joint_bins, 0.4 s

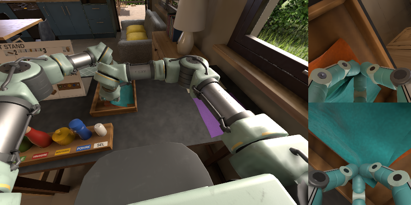R joints 89 2 -90 91 -145 89 71, 551 140 58, 44 25 -86, -90 13 -42, 2, tips 0 -10 147, 8 3 146, -8 3 146. L joints 94 15 -104 58 -126 69 31, 763 136 57, 55 3 -83, 83 -3 55, 2, tips 0 9 146, 8 -3 146, -9 -4 147. Torso joints 251. Base. Head -10 48. Camera 105 -13 484, 65 -12 -75, -17 -98 0

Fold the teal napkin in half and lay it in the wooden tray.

123 119 128 117 125 123 131 0 128 128 128 128 128 128 128 128 128 127 133 124 129 126 127 124 0 128 128 128 128 128 128 128 128 128 128 128 128 128 128 128
